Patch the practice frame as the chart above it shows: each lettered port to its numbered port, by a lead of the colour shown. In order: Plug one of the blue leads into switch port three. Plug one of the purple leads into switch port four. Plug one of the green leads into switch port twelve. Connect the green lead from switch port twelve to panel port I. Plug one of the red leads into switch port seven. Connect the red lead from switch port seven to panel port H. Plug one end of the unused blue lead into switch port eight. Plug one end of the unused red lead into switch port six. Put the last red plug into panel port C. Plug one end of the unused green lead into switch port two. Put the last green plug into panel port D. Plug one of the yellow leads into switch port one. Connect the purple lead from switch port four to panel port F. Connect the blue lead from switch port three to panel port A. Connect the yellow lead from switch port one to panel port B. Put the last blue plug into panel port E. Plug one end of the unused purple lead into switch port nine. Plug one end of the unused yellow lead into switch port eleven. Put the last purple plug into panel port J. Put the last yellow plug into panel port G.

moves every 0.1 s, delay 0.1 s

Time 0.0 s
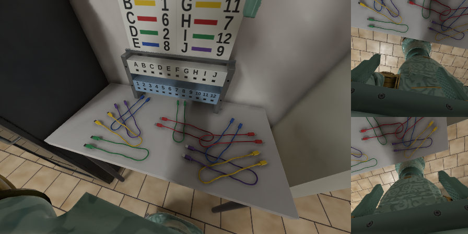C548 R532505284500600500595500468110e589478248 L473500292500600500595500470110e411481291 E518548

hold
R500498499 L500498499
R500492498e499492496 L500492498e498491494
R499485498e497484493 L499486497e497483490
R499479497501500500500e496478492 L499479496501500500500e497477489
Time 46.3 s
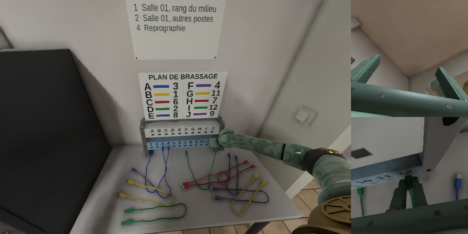C532 R562641388496581558600500506013e608574304 L404537232515401507577507436110e435616174 E475532

hold
R500499510
hold
R500499511
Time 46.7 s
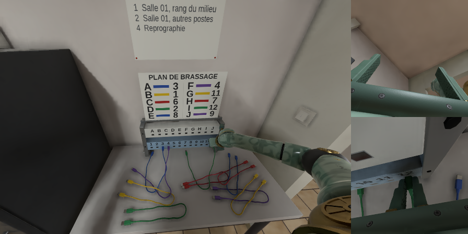C532 R562641389496582558600500506013e608574305 L404537232515401507577507436110e435616174 E475532

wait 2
R500499505
R501499499
R500499498
hold
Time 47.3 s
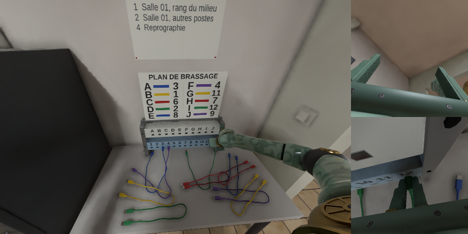C532 R562641388496581559600500506013e609573302 L404537232515401507577507436110e435616173 E475532

hold
hold
R500499499500500500511
R500498498
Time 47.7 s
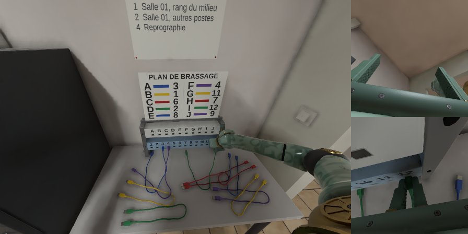C532 R562641388497581559600500505018e609573303 L404537232515401507577507436110e435616173 E475532

R499490491501500500500
R495482484
R478483480502499500500
R459490480503499501500e492509504
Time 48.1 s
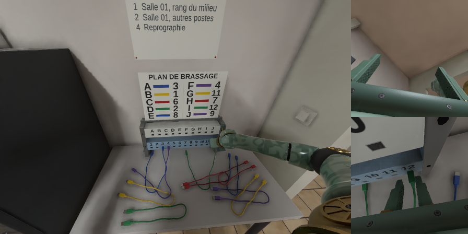C532 R560636384497580560600500506024e611571302 L404537232515401507577507436110e435616173 E475532

R445502485504499501500e477525510
R440511492504499500500e465536512
R439518495504499500500e458540510
R442522497505499501500e456537508
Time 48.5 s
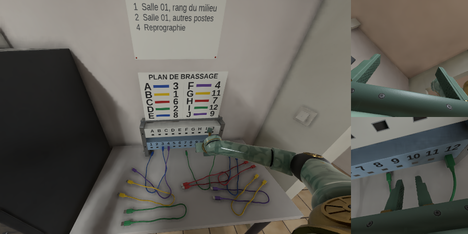C532 R534639378495576565600500507024e598584306 L404537232515401507577507436110e435616173 E475532

R456531505504499501500
R473538515504499501500
R488531520
R496519519
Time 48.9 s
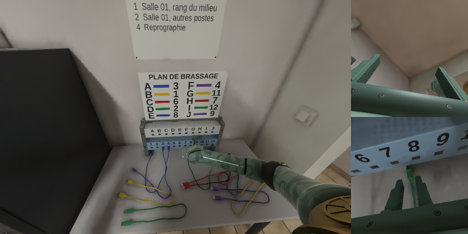C532 R520652383494572569600501508024e583594307 L404537232515401507577507436110e435616173 E475532

R500508512501499500500
hold
R501500500500500500500
hold
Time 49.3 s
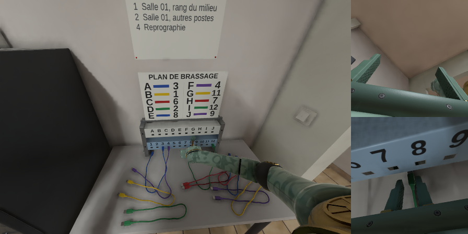C532 R520654386493572569600501509024e581595308 L404537232515401507577507436110e435616173 E475532

hold
R501500501
R501501501499501500500
R501503502499502500500
R500505503498503500500
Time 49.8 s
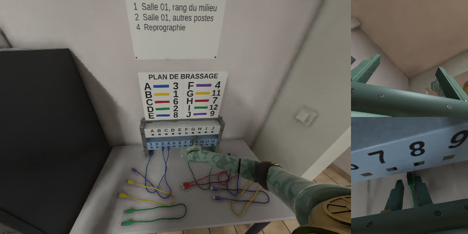C532 R520655386494573569600501508024e581595308 L404537232515401507577507436110e435616173 E475532

R500505503498503500500
R500504502498502500500
R500504502498501500500
R500504502498500499500
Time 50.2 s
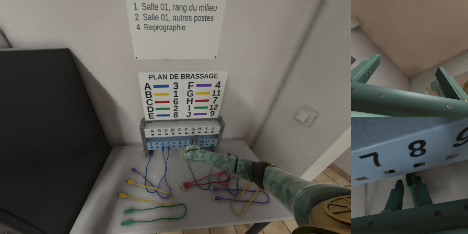C532 R520657388496575566600501504024e577596309 L404537232515401507577507436110e435616173 E475532

R500504502498500499500
R500504502
R500504501
R500503500
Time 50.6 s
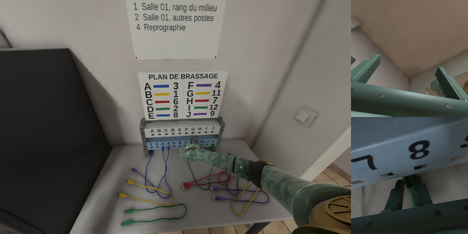C532 R520659389497576565600500504024e576596310 L404537232515401507577507436110e435616173 E475532

hold
hold
R500499499500500500476
hold
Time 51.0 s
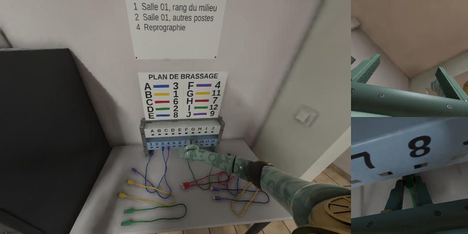C532 R520660389497576565600500504013e576596309 L404537232515401507577507436110e435616173 E475532

hold
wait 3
R501494491
R501487481
R501476470e522495494
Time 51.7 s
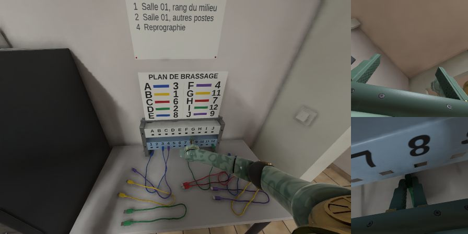C532 R520658386497576565600500504013e579596308 L404537232515401507577507436110e435616173 E475532

R499468463501500500500
R495466459
R491469457501500500500
R488474454501500500500
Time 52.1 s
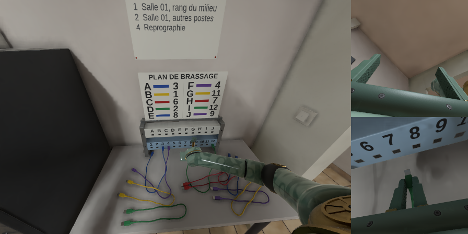C532 R519645370497575566600500505013e587595304 L404537232515401507577507436110e435616173 E475532

R487478451501500500500
R487480450501500500500e497512488
R492480453501500500500e497512488
R507477470501500500500e509502491
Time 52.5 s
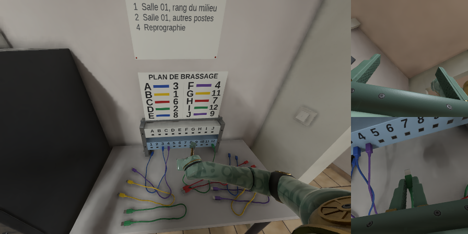C532 R513636350496574568600501505013e587600299 L404537232515401507577507436110e435616173 E475532

R524475492501500500500e524487497
R535477514501500500500e534472504
R538480527501500500500e536463506
R538479534501500500500
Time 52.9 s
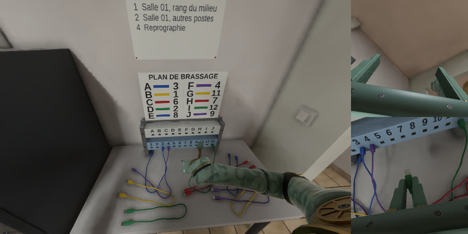C532 R522627348496573569600501505013e596594299 L404537232515401507577507436110e435616173 E475532

R537478535502500500500
R536479536
R534481538501500500500
R529485541501500500500
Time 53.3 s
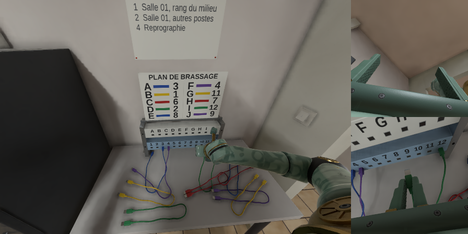C532 R538618362496571570600501505013e609577300 L404537232515401507577507436110e435616173 E475532

R522489541502500500500
R513495533
R505501523
R501502511
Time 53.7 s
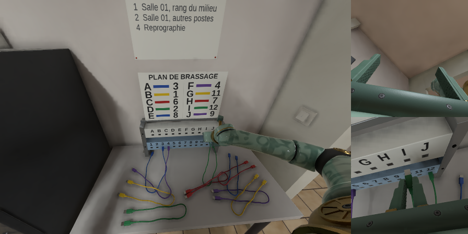C532 R548614379495570571600501505013e612571301 L404537232515401507577507436110e435616173 E475532

R500501503
hold
hold
hold
R499499501
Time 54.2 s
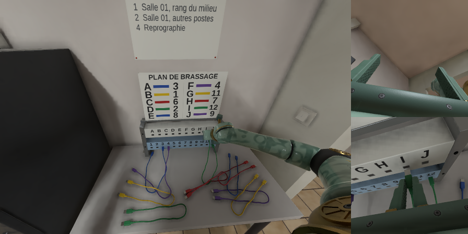C532 R548615382496570571600501505013e610572302 L404537232515401507577507436110e435616173 E475532

R499498503
R500498504
R500499504
R500500504
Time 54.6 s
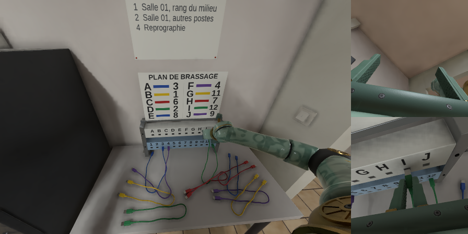C532 R548614383496570571600501505013e610572302 L404537232515401507577507436110e435616173 E475532

R500500504
R500499505
R500499506
R500499506
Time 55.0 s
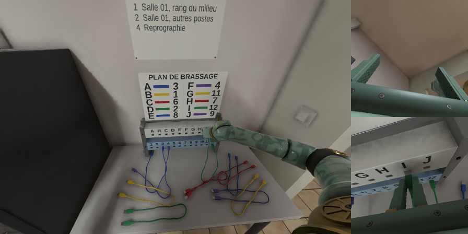C532 R548614385495570571600501505013e609573303 L404537232515401507577507436110e435616174 E475532

R500499506
R500499506
R500500501500500500500
hold
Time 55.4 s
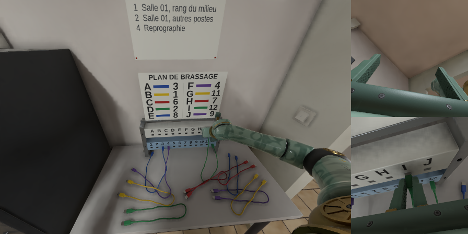C532 R548614386496571570600501505013e608573304 L404537232515401507577507436110e435616174 E475532

R500500501501500500500
R500500501
hold
hold
hold
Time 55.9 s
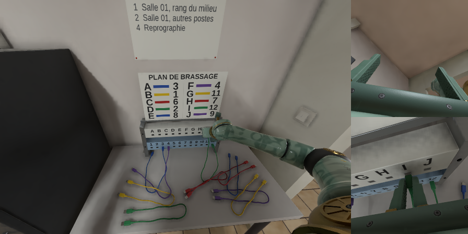C532 R548614385496571571600501505013e608573303 L404537232515401507577507436110e435616174 E475532

R500499502501500500500
R500499504
R500499507
R500499509
R500499510502500500500
R500499511
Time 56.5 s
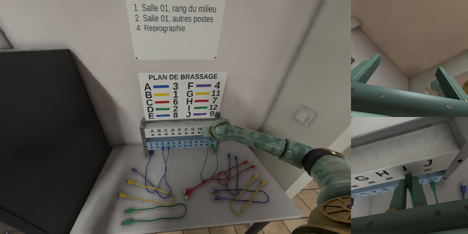C532 R547614387496571570600501506013e607574304 L404537232515401507577507436110e435616174 E475532

R500499511
R500499511
R500499512
R500499513
